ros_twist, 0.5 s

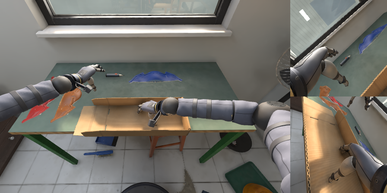R 499 -12 795, 3 3 -100, 65 76 4, 96, tips 15 -13 123, 21 106 124, 4 104 126, -13 107 122, -28 104 102. L 663 255 925, 44 -16 -88, -83 31 -47, 96, tips 15 12 123, 21 -106 124, 4 -106 126, -13 -107 122, -28 -105 102. Base. Head 0 50. Camera 123 -1 1421, 64 0 -77, 0 -100 0

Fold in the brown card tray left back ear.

right_twist: {linear: {x: 0.000, y: 0.000, z: 0.000}, angular: {x: 0.00, y: 0.00, z: 0.00}}
right_gripper: {position: 0.096}
right_thumb: {thumb_x: 0.000, thumb_y: 0.000, thumb_z: 0.000}
right_index: {index_x: 0.000, index_y: 0.000, index_z: 0.000}
right_middle: {middle_x: -0.001, middle_y: 0.005, middle_z: -0.002}
right_ring: {ring_x: 0.000, ring_y: 0.000, ring_z: 0.000}
right_little: {little_x: 0.000, little_y: 0.000, little_z: 0.000}
left_twist: {linear: {x: -0.001, y: -0.007, z: -0.066}, angular: {x: 0.00, y: 0.00, z: 0.00}}
left_gripper: {position: 0.081}
left_thumb: {thumb_x: 0.000, thumb_y: -0.021, thumb_z: 0.001}
left_index: {index_x: 0.000, index_y: 0.021, index_z: 0.002}
left_middle: {middle_x: 0.000, middle_y: 0.024, middle_z: -0.001}
left_ring: {ring_x: 0.000, ring_y: 0.025, ring_z: 0.000}
left_little: {little_x: 0.000, little_y: 0.018, little_z: 0.010}
cmd_vel: {linear: {x: 0.000, y: 0.000}, angular: {z: 0.000}}
head: {pan: 0.00, tilt: 0.00}
